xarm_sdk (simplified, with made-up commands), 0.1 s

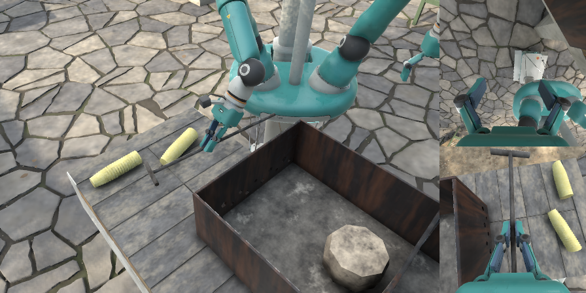R 587 -300 192, 38 -48 -79, -78 -62 0, 9. L 420 290 321, 0 0 -100, 0 -100 0, 96. Camera 1269 -205 864, -71 -6 -70, -8 100 -1
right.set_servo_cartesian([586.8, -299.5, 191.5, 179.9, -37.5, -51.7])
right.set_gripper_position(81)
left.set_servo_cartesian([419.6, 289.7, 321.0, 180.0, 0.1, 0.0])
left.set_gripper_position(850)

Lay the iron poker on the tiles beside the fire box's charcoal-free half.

right.set_servo_cartesian([590.1, -333.4, 153.1, 179.9, -37.7, -51.7])
right.set_gripper_position(0)
left.set_servo_cartesian([419.5, 289.8, 320.9, 180.0, 0.0, 0.0])
